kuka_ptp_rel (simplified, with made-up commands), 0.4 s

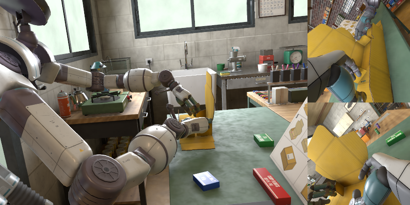R joints 71 40 -64 104 3 -23 137, 784 33 883, 24 93 -26, 96 -27 -5, 19, tips 28 29 133, 29 81 134, 9 54 92. L joints 84 52 -59 85 103 -46 -71, 847 256 866, 42 -12 -90, -18 96 -21, 45, tips 21 -25 153, 31 -91 154, 6 -91 154. Torso joints 420. Base. Camera 388 -1119 1280, 17 96 -23, 98 -20 -9

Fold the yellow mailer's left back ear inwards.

R: PTP_REL {A1 0.04, A2 -0.01, A3 0.00, A4 0.13, A5 -0.01, A6 -0.16, A7 -0.03}
R: GRIP(21.0)
L: PTP_REL {A1 4.28, A2 -3.47, A3 -2.33, A4 -4.55, A5 1.51, A6 -8.77, A7 -6.40}
L: GRIP(46.0)
L: SET_index({index_x -1.1, index_y 0.3, index_z 1.0})
